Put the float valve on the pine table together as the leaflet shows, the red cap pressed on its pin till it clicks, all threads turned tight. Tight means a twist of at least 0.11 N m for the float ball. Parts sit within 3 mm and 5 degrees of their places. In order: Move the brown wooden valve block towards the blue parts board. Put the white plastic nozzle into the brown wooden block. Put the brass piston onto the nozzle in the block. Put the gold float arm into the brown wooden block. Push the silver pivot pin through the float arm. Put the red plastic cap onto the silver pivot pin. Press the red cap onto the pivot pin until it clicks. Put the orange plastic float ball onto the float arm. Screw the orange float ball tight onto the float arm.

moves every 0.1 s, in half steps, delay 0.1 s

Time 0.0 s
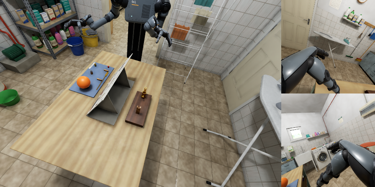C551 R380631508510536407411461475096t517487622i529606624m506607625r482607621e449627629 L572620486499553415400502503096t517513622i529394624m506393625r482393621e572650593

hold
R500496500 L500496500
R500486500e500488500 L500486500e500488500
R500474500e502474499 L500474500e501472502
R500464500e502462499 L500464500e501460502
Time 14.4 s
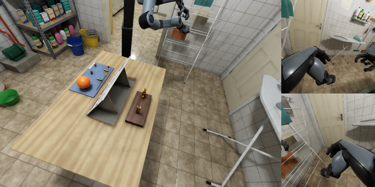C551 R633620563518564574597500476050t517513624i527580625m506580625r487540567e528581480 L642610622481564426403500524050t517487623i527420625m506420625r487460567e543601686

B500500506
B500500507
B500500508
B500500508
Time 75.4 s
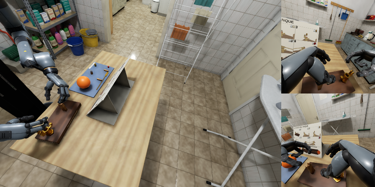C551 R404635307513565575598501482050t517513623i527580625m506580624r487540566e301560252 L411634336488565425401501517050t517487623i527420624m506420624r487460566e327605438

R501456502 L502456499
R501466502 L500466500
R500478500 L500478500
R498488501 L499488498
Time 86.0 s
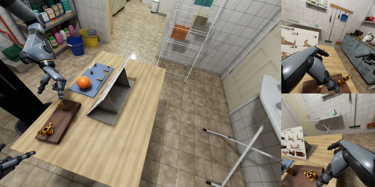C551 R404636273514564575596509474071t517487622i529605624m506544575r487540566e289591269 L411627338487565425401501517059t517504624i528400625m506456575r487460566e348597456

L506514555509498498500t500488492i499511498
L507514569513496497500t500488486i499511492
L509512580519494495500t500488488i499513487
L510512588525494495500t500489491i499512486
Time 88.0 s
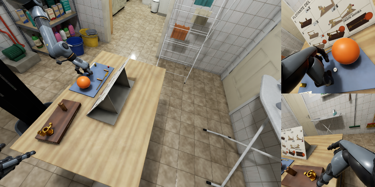C551 R404636273514564575596509474071t517487622i529605624m506544575r487540566e289591269 L420668414500600499400500502015t517476607i526431609m506456575r487460567e342578474

L500536503
L500524503500500500500
L498514501
hold
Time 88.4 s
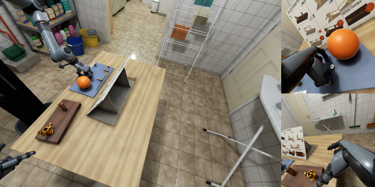C551 R404636273514564575596509474071t517487622i529605624m506544575r487540566e289591269 L420674415500600500400500502016t518476607i526431609m506456575r487460567e341582471

hold
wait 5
L502502499
L503506497
L503510497
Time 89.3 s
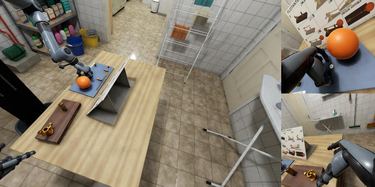C551 R404636273514564575596509474071t517487622i529605624m506544575r487540566e289591269 L421675414500600500400500502016t518476607i526431609m506456575r487460567e342582471

L503510497
L503510497
L503510497
L503510497
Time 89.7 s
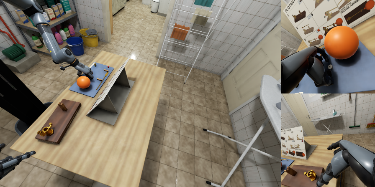C551 R404636273514564575596509474071t517487622i529605624m506544575r487540566e289591269 L421677414500600500400500502016t518476607i526431609m506456575r487460567e342584470

L503510497
L502510499
L500508500
L498508501
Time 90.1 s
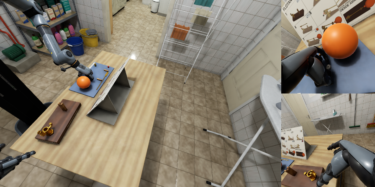C551 R404636273514564575596509474071t517487622i529605624m506544575r487540566e289591269 L422679413500600500400500502016t518476607i526431609m506456575r487460567e342586468

L498510501
L500500500
Li500500501
hold
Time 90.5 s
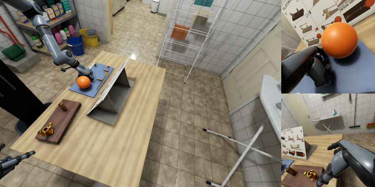C551 R404636273514564575596509474071t517487622i529605624m506544575r487540566e289591269 L422680413500600500400500502016t517476607i526431609m506456575r487460567e342586468

hold
L498500501
hold
Lt500499500i500501500
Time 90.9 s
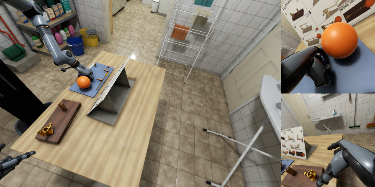C551 R404636273514564575596509474071t517487622i529605624m506544575r487540566e289591269 L422679413500600500400500502016t517476607i526432609m506456575r487460567e342586468

Lt500495500i500505500
hold
Li500505500
Li500505500
Lt500499500i500505500
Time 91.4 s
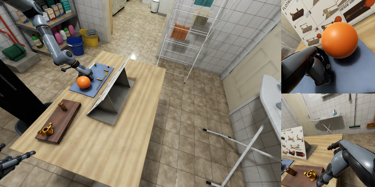C551 R404636273514564575596509474071t517487622i529605624m506544575r487540566e289591269 L422680414500600500400500502008t518471607i525437609m506456575r487460567e342586468

Lt500498500i500505500
Lt500497500i500505500
Lt500501500i500501500
Lt500499499i500502499m500500499r500500499
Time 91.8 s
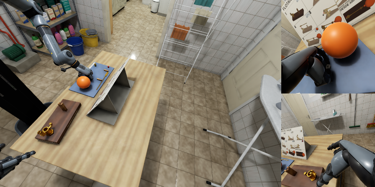C551 R404636273514564575596509474071t517487622i529605624m506544575r487540566e289591269 L422679413500600500400500502005t517470608i525442609m506456575r487460567e342586468

Lt501498499i500502498m500500497r500500497
hold
Lt501496499i500504499m500500497r500500497
Lt500496499m500500497r500500497
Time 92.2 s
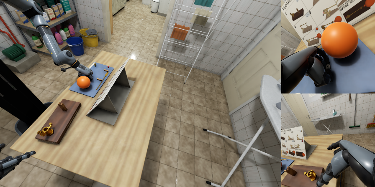C551 R404636273514564575596509474071t517487622i529605624m506544575r487540566e289591269 L422680414500600500400500502005t518470607i525442608m506456572r487460564e342586468

Lm500500497r500500497
Rt500501500i499496501 Lm500500497r500500497
R500506500t500506502i499489501 L500500500t501496499m500500497r500500497
R500514497t500511502i498485501 L500496500
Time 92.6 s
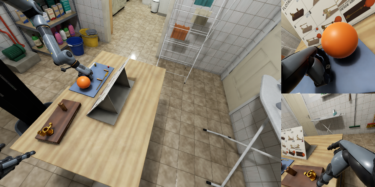C551 R404636273514564575596509474069t517488622i529603624m506544575r487540566e289591269 L422680414500600500400500502004t517470607i525443609m506456568r487459560e342586468

R499522493t500515501i499488500 L500492500m500500497r500499498
R498528491t500513500i499496500 L500488500
R499538493t500510500i500495500 L500484500
R500544497t500503500i499492500m500500499 L500482500
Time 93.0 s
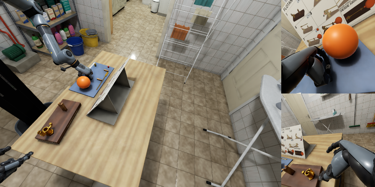C551 R404641272514564576596509474047t517503624i527590625m506544575r487540566e291592271 L422678414500600500400500502004t517469607i525442609m506456565r487459558e342585469

R500542500i500499500 L502462499
R501536504t500502500i500499500 L500434497
R499530506t500512500i499491500m500500498r500500499 L498410491e507454531
R501524507t500502500i500499500m500500501r500500501 L499398486e513450531
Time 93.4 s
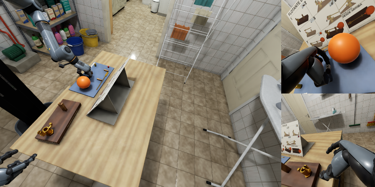C551 R404650272514564576596509475042t517506624i527586625m506544574r487540566e294593274 L422667413500600500400500501004t517469607i525442609m506456565r487459558e342578474

R501516504m500500501 L499396477500502500500e517452527
R500510503r500500501 L500398469e522460521
L503400459501502502500e530472511
L505404449501504502500e539484504
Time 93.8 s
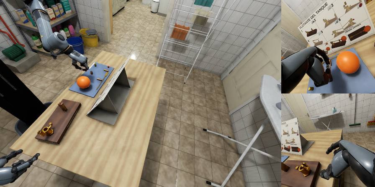C551 R404653273514564575596509475040t517508624i527584625m506544575r487540567e295594274 L422644408500600500400500502004t517469607i525442609m506456565r487459558e347569479

L505408439e550496495
L505414431500504500500e560508485
L506424422500506500500
L506434415e559566446
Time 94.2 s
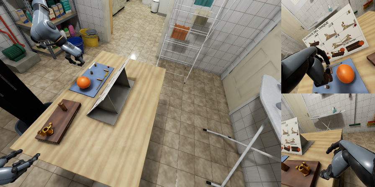C551 R404653273514564575596509474040t517507624i527585625m506544575r487540567e295594274 L423624394500600500400500505004t517469607i525442609m506456565r487459558e359570476

L504444407501506502500e557590425
L500452399501506502500e574570416
L499464398500506500500
L497474396500508500500
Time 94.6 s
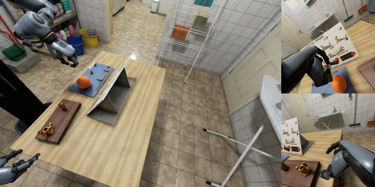C551 R404653273514564575596509474040t517507624i527585625m506544575r487540567e295594274 L423613373500600500400500509004t517469607i525442609m506456565r487459558e374585458

L492484393500508500500
R500500500 L488494391500506500500
L484506392500508500500
L481516394497508500500
